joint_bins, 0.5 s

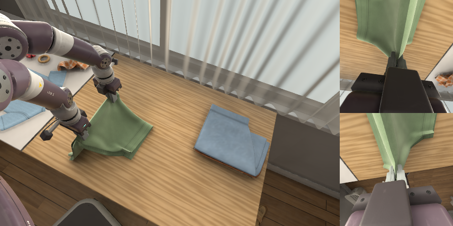R joints -43 55 4 94 -1 26 28, 378 109 158, 0 -1 -100, 27 -96 1, 9. L joints -3 58 17 62 0 42 -162, 568 165 156, 0 -1 -100, -27 96 -1, 9. Torso joints 827. Base. Camera 311 -338 847, 44 33 -83, 65 -76 5

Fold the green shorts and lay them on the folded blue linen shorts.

130 103 125 143 130 141 114 12 127 104 127 142 127 140 139 13 128 128 128 128
